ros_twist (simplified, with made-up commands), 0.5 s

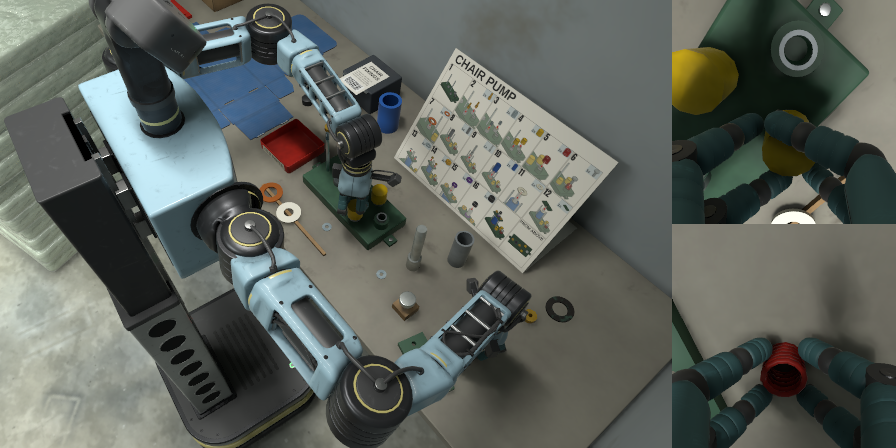R 380 -477 29, -1 0 -100, 91 -41 -1, 16, tips 19 -15 131, 19 17 131, -19 17 131, -19 -16 131. L 364 -95 71, 0 1 -100, -72 -69 -1, 1, tips 24 -4 122, 19 -21 131, -19 -2 125, -19 21 131. Base. Camera -36 -631 999, 30 46 -83, 84 -54 0

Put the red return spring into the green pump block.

right_twist: {linear: {x: 0.000, y: 0.000, z: -0.001}, angular: {x: 0.00, y: 0.00, z: 0.00}}
right_gripper: {position: 0.007}
right_thumb: {thumb_x: 0.000, thumb_y: 0.005, thumb_z: -0.001}
right_index: {index_x: 0.000, index_y: -0.003, index_z: 0.000}
right_middle: {middle_x: 0.000, middle_y: -0.004, middle_z: 0.000}
right_ring: {ring_x: 0.000, ring_y: 0.006, ring_z: 0.000}
left_twist: {linear: {x: 0.000, y: -0.001, z: 0.000}, angular: {x: 0.00, y: 0.00, z: 0.00}}
left_gripper: {position: 0.033}
left_thumb: {thumb_x: -0.003, thumb_y: -0.012, thumb_z: -0.001}
left_index: {index_x: 0.000, index_y: 0.003, index_z: -0.001}
left_middle: {middle_x: 0.000, middle_y: -0.020, middle_z: 0.002}
left_ring: {ring_x: 0.000, ring_y: -0.005, ring_z: -0.001}
cmd_vel: {linear: {x: 0.000, y: 0.000}, angular: {z: -0.002}}
